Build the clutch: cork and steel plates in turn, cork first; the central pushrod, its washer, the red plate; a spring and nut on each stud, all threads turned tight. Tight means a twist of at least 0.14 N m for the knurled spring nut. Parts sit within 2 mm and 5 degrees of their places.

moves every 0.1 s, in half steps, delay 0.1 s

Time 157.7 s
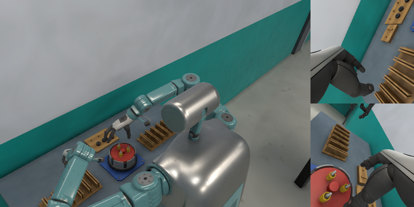C539 R473751489490599497407490464091t515494624i524599626m506601625e560696539 L428740427478597486553500415021t515478625i515428626m506457574e445703341

R483520549500514496500t500511500i500491499m500488500
R483524549499514497500t500513500i500488500m500488500
R483528549501514498500t500513500i500487500m500488500
R482530547502516496500t500511500i500487500m500488500
R483530545502516496500t500509500i500488500m500488500e491508496
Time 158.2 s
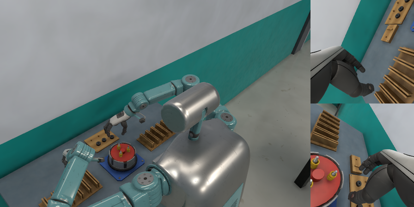C539 R468756501493600498403493476053t515514624i524582625m506583625e560699539 L428740427478597486553500415021t515478625i515428626m506457574e445703341

R483532545502514496500t500499500i500499500m500499500e489508495
R483532545501514498500t500502500i500499500m500499500e493512495
R485534544499514497500i500497500m500496500
R485534544500514496500t500504500i500495500m500495500
R484538541502514496500t500501500i500499500m500499500
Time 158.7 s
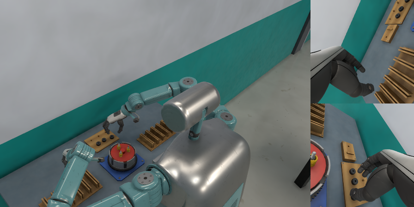C539 R464764514496600499401496490039t515520624i524574625m506574625e558702538 L428740427478597486553500415021t515478625i515428626m506457574e446702341

R484536537501514498500t500505500i500499500m500499500
R487534534501514498500t500502500i500499500
R491532526501512498500t500503500m500498500
R492532518501508498500t500499500
R495530511501506498500t500499500
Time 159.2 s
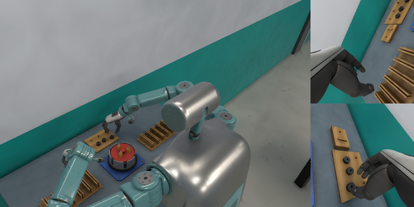C539 R461774523499600500400499502031t515524624i524570625m506571625e554708536 L428740427478597486553500415021t515478625i515428626m506457574e446702341

R498524504t500499500
R500514500
hold
hold
hold
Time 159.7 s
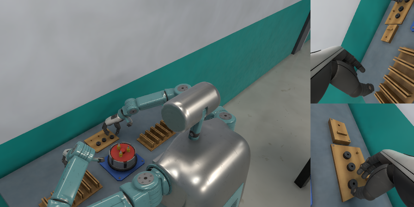C539 R460779524500600500400500505031t515524624i524570625m506570625e553711535 L428740427478597486553500415021t515478625i515428626m506457574e446702341

R501514503
R501528503
R499530502
R500522500e495506498
R500512500
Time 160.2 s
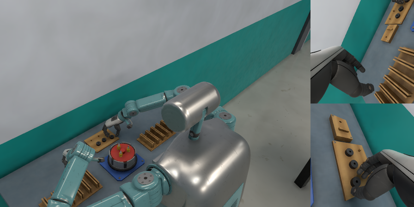C539 R460783525500600500400500505031t515524624i524570625m506570625e553713534 L428740427478597486553500415021t515478625i515428626m506457574e446702341

hold
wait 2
Rt500503500i500498500m500497500
Rt500505500i500495500m500495500
Rt500505500
Rt500505500i500495500m500495500
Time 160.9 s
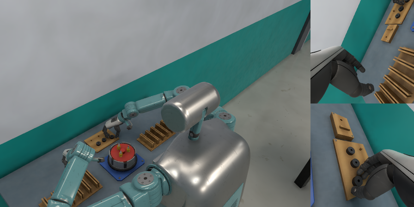C539 R460785525500600500400500505027t515526624i524568625m506568625e552713534 L428740427478597486553500415021t515478625i515428626m506457574e445702341

Rt500505500i500495500m500495500
Ri500495500m500495500
Rt500501500i500499500m500499500
Rt501505498i500499499m500499499
Rt501506498
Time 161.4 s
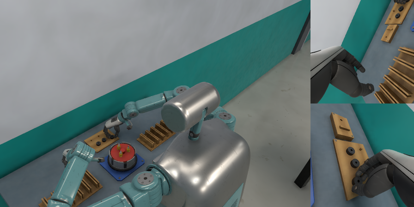C539 R460785525500600500400500505019t515529625i524563626m506563626e552713534 L428740427478597486553500415021t515478625i515428626m506457574e445702341

Rt501508498i500496499m500496499
R500496500
R502474495500494500500t500506499i499495499
R506450487500484500500i499496499
R510440472500474500500
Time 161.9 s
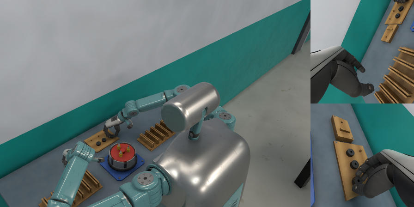C539 R461781524500600500400500502018t515530624i524563625m506562626e553712535 L428740427478597486553500415021t515478625i515428626m506457574e445702341

R516440454500466500500
R520442445500462500500
R522446444500460500500
R523450442498460499500e505476504
R522452440499462497500
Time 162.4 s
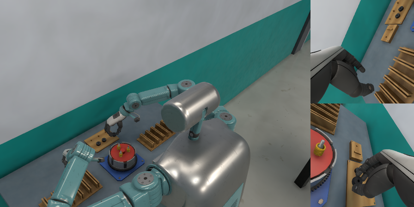C539 R465766511499600501405500469018t515530625i524563625m506562626e556706537 L428740427478597486553500415021t515478625i515428626m506457574e445702341

R523452438501462498500
R524454436500460500500
R524458436498462499500
R523466438498464499500
R519488447500468500500
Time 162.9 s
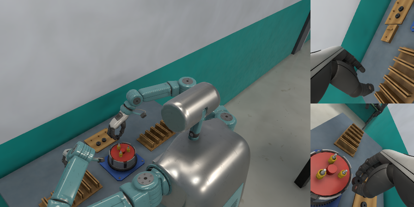C539 R471754494500600500422500438018t515530625i524563625m506562626e556701537 L428740427478597486553500415021t515478625i515428626m506457574e445702341

R515508461500476500500
R508512477498486499500
hold
hold
hold
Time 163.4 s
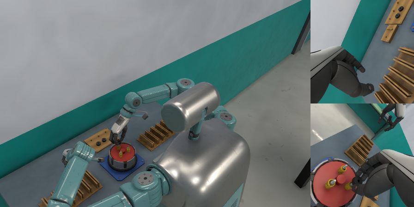C539 R474754487500600500432500427018t515530625i524563625m506562626e554703536 L428740427478597486553500415021t515478625i515428626m506457574e445702341

R500502500
R500508500
R499510502501500503500
R499512502
R500512500e500496500
R500512500e500496500
